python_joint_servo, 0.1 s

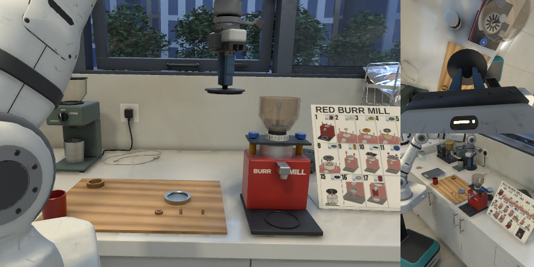R joints -39 27 76 0 77 37, 514 369 1135, 0 1 -100, 3 -100 -1, 23. Torso joints 496. Base. Camera 154 -308 1158, 39 90 -21, 92 -39 2
arm.servo_j([-0.680, 0.472, 1.327, 0.008, 1.341, 0.653])
arm.gripper.move(0.023)
torso.move(0.496)
base.move(0.000, 0.000, 0.000)

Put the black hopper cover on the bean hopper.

arm.servo_j([-0.595, 0.506, 1.247, 0.004, 1.387, 0.570])
arm.gripper.move(0.014)
base.move(0.000, 0.000, 0.001)
